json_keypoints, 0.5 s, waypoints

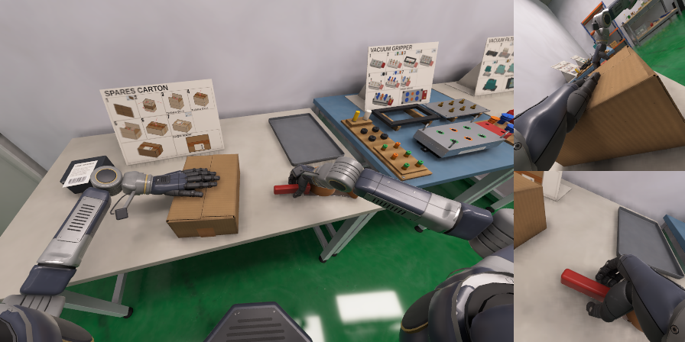R 511 -159 792, 0 27 -96, 100 3 0, 44, tips 15 17 124, 21 76 125, 4 76 125, -12 77 121, -27 79 109. L 472 183 812, 10 -45 -89, -18 87 -46, 29, tips 56 -104 74, 27 -143 98, 4 -153 102, -17 -144 98, -40 -123 85. Base. Head -3 47. Camera 111 -4 1321, 68 -4 -73, -5 -100 0
{"right": {"points": [511.7, -192.1, 907.5, 479.1, -160.3, 791.9, 543.2, -158.6, 792.1], "thumb": [15.3, 17.2, 124.3], "index": [20.7, 76.1, 125.3], "middle": [4.1, 76.5, 125.1], "ring": [-12.4, 77.1, 121.3], "little": [-27.0, 78.6, 109.2]}, "left": {"points": [460.0, 237.6, 918.0, 467.6, 204.7, 800.2, 476.6, 161.8, 823.1], "thumb": [56.1, -103.8, 74.5], "index": [26.8, -143.3, 97.5], "middle": [4.3, -153.1, 102.4], "ring": [-17.4, -144.5, 97.8], "little": [-39.6, -123.1, 85.0]}, "base": [0.0, 0.0, 0.000], "head": [-0.052, 0.820]}

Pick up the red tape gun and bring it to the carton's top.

{"right": {"points": [512.6, -191.5, 906.7, 484.6, -159.7, 791.2, 539.5, -158.2, 791.3], "thumb": [15.3, 22.2, 124.3], "index": [20.7, 71.1, 125.3], "middle": [4.1, 71.5, 125.1], "ring": [-12.4, 72.1, 121.3], "little": [-27.0, 73.6, 109.2]}, "left": {"points": [461.0, 234.6, 911.4, 468.0, 205.0, 792.7, 477.2, 161.4, 814.5], "thumb": [56.2, -103.0, 75.4], "index": [27.2, -143.7, 94.5], "middle": [4.3, -150.1, 105.7], "ring": [-17.1, -143.8, 98.7]}, "base": [0.0, 0.1, 0.000]}
